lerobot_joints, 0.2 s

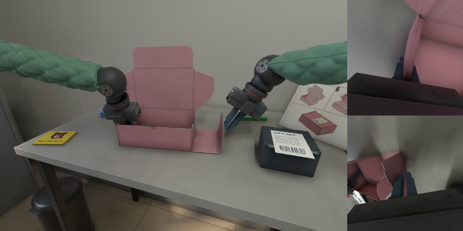R joints 82 53 -97 97 109 -59 31, 790 -228 50, -3 49 -87, 7 -87 -50, 9. L joints 84 40 -105 113 57 -73 86, 746 115 18, 35 4 -94, 9 -100 -1, 9. Torso joints 659. Base. Camera 225 -213 321, 88 27 -39, 28 -96 -3
{"right_j1.pos": 81.9, "right_j2.pos": 52.8, "right_j3.pos": -97.3, "right_j4.pos": 97.2, "right_j5.pos": 108.6, "right_j6.pos": -58.7, "right_j7.pos": 30.9, "right_grip.pos": 8, "left_j1.pos": 84.3, "left_j2.pos": 40.0, "left_j3.pos": -104.8, "left_j4.pos": 112.8, "left_j5.pos": 56.6, "left_j6.pos": -72.6, "left_j7.pos": 86.1, "left_grip.pos": 8, "t1.pos": 658.9, "forward.pos": 0.0, "left.pos": 0.0, "turn_left.pos": 0.0}

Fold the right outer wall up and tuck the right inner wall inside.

{"right_j1.pos": 82.1, "right_j2.pos": 53.0, "right_j3.pos": -96.9, "right_j4.pos": 98.9, "right_j5.pos": 107.2, "right_j6.pos": -56.8, "right_j7.pos": 32.9, "right_grip.pos": 30, "left_j1.pos": 83.9, "left_j2.pos": 39.9, "left_j3.pos": -105.4, "left_j4.pos": 113.2, "left_j5.pos": 53.0, "left_j6.pos": -72.0, "left_j7.pos": 87.5, "left_grip.pos": 6, "t1.pos": 658.2, "forward.pos": 0.0, "left.pos": 0.0, "turn_left.pos": 0.0}
